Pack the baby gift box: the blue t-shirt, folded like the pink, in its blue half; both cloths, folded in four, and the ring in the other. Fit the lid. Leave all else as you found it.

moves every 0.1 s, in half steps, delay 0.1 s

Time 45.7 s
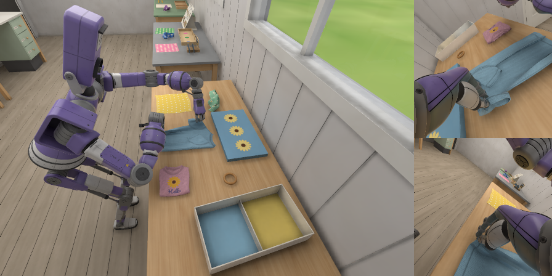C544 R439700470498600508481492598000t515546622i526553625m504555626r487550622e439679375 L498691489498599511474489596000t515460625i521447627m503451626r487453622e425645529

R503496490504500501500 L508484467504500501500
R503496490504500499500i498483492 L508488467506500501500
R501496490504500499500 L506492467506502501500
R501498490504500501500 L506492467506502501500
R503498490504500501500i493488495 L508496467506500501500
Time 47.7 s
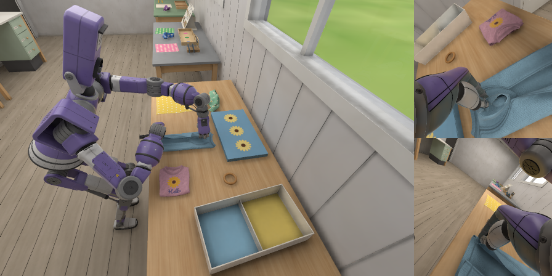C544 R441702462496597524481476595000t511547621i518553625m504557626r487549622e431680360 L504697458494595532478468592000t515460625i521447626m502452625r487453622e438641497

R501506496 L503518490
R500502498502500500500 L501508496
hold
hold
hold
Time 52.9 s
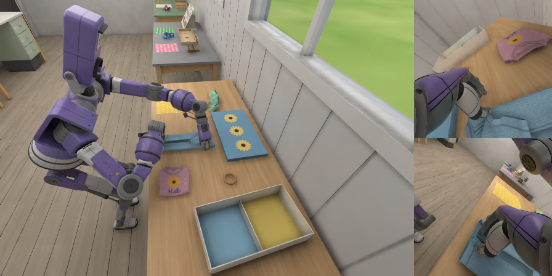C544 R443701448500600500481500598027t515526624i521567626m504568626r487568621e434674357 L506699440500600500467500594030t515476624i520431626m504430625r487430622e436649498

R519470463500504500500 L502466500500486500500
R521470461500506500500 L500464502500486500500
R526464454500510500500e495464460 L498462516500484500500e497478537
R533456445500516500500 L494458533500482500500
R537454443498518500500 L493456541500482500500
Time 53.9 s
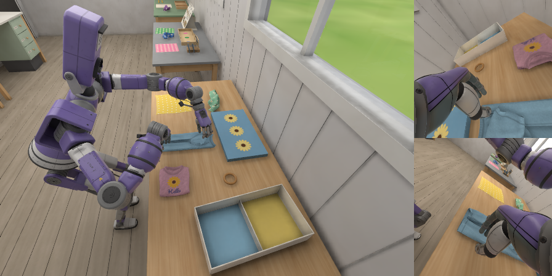C544 R455685428500600501498499600027t515526624i521567626m504568626r487568621e430660340 L505683448500600500446500584030t515476624i520431626m504430625r487430622e434642512

R500500500
L500498500
R502490500500500498500e499498504 L500488500e497508494
R502472500e497488508 L500470500e494512485
R500456500e497478510 L500456500500498498500e493504477
R500448500e500470512 L500446500e495490474
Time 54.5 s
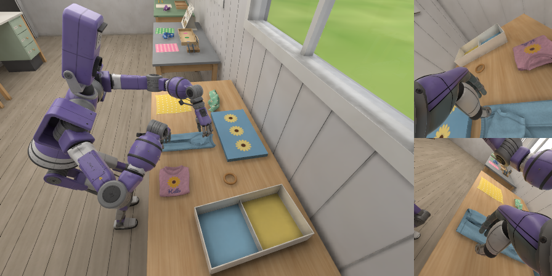C544 R455682428501600500498500600027t515526624i521567626m504568626r487568621e430659340 L505679448500600500446500584030t515476624i520431626m504430625r487430622e434643510

R500448500e499468510 L500448500e495480474
R500454500e497466508 L500456500e495476474
R500460500e495466507 L500462500e493476475
R498472500e491470505 L500472500e490480473
Re491484505 L500490498500500502500e493492475
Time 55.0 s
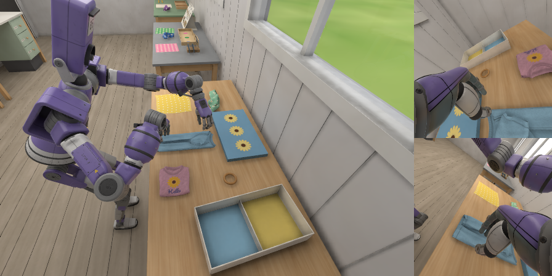C544 R455669428500600500498500600027t515526624i521567626m504568626r487568621e429650343 L505666448501600500445501584030t515476624i520431626m504430625r487430622e432638504

L498504498e496502484
Le499506494
hold
hold
R506498501500504502500t500498501i500502500m500502500r500502500 L501498506500498500500t500501500i501498499m500499500r500499500
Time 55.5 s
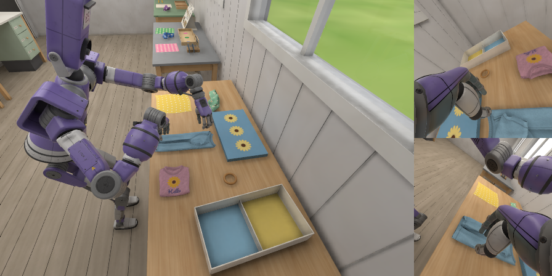C544 R455668428500600500498500600027t515526624i521567626m504568626r487568621e427648343 L505665448500600500445500584030t515476624i520431626m504430625r487430622e431638500

R514500500500508502500t500494501i500506500m500506500r500506500 L502500512498494500500t500504500i501496499m500496500r500496500
R525500503500512502500t500495500 L503500520498490502500i500496500
R531500504501516504500 L501500526496488503500
R539502505501522504500 L502504530496484503500
R547504508503526504500 L502508534495480505500
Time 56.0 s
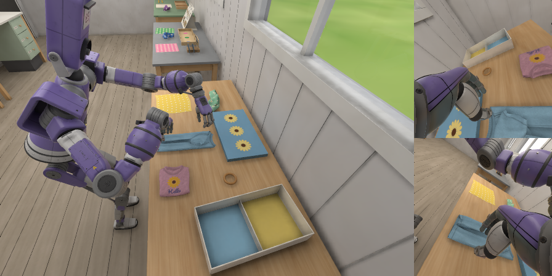C544 R459668428498600501507500600037t515521624i521573626m504573626r487574621e428648345 L505665452499600499440500580038t515479624i521427626m504427625r487426622e430639503

R556506509503528506500 L505512538495478505500
R558508509501530506500 L505512538495478505500
R560508510501532506500 L505516538495476505500
R560508512503532504500 L505518536495476505500
R560512514503532504500 L506520533495476505500
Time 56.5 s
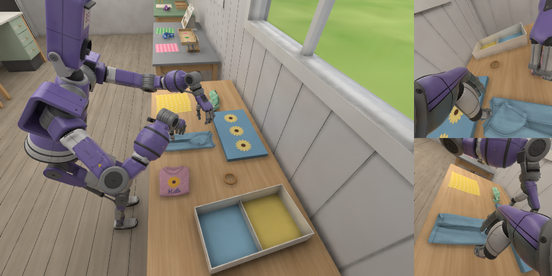C544 R473669431493600503533499595038t515520624i521573626m504574626r487574621e432649350 L506669461495600493425501566038t515480624i521427626m504426625r487426622e427642509

R560512514503530504500 L508522529495476505500
R560514514503530506500 L508524527495476505500
R563516516501532506500 L507526525494476503500
R565518520503532504500 L507526521494476503500
R568520523502532502500 L509528519497476504500
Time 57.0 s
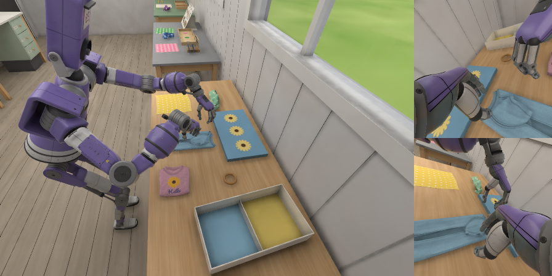C544 R490673434488599508558500581038t515520624i521573626m504574626r487574621e436651358 L508675469494599486412501548038t515480624i521427626m504426625r487426622e424647512

R566526530502530502500 L508530517496478503500
R567532536504528501500 L508536515496476501500
R566540542504528501500 L510540517496474501500
R562544540504530501500 L510546513498476500500
R551546534504528501500 L511546511498478500500
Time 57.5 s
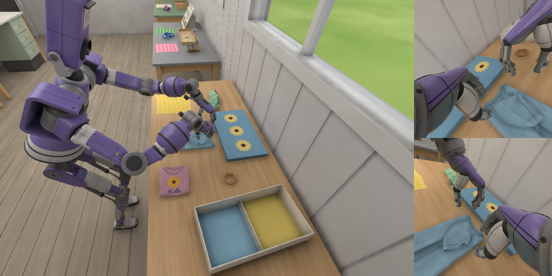C544 R508681443488598514578501563038t515520624i521573626m504574626r487574621e441652372 L511684473495598481404500527038t515480624i521427626m504426625r487426622e421651513

R538552527504526501500 L509546509498478500500
R525552521502520500500 L509540507498480500500
R514550512502514500500 L507536505498484500500
R509538507502510498500 L506524501498490500500
R504528503502506498500 L504518499500492500500
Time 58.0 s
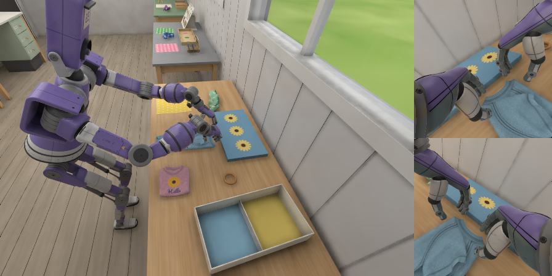C544 R517694450489597520589501545038t515520624i521573626m504574626r487574621e442654383 L513695475498598478400500509038t515480624i521427626m504426625r487426622e419656510

R502514502 L502510500
hold
hold
hold
hold
R500504500 L500502502
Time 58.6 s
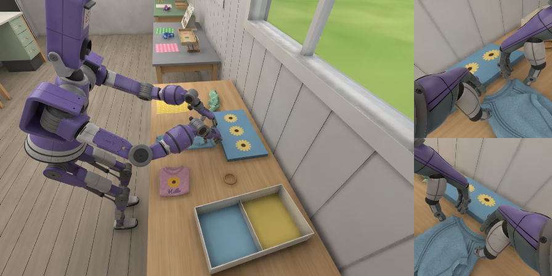C544 R518697450490597521590500543038t515520624i521573626m504574626r487574621e441656384 L514697475499598478400500505038t515480624i521427626m504426625r487426622e419657509

R500506500 L500506502
R500510500 L502510500
R502512500 L502512500
R502516500 L502514500
R502514500 L500516500
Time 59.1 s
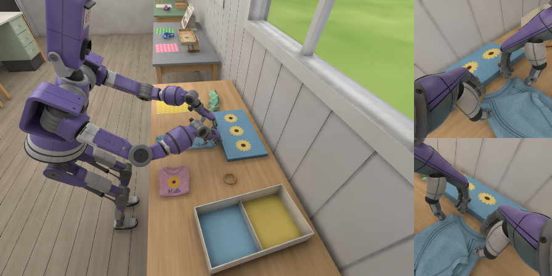C544 R518700450490597520590500543038t515520624i521573626m504574626r487574621e441656385 L514700476499598478400500505038t515480624i521427626m504426625r487426622e419657509

R500514500 L500516500
R502514500 L502514500
R502516500 L502514500
R502514500 L502514500
R500512500 L500512500
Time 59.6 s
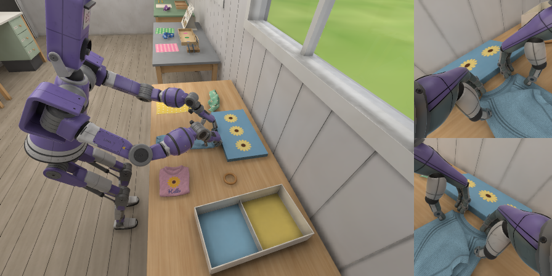C544 R518704450490597521590500543038t515520624i521573626m504574626r487574621e441657386 L515704476499598478400500505038t515480624i521427626m504426625r487426622e419658508

R500508500 L500508500
hold
hold
hold
R498504498t500506500i500494500m500495500r500495500 L498502500t500494500i500506500m500505500r500506499
R496506497 L496502501
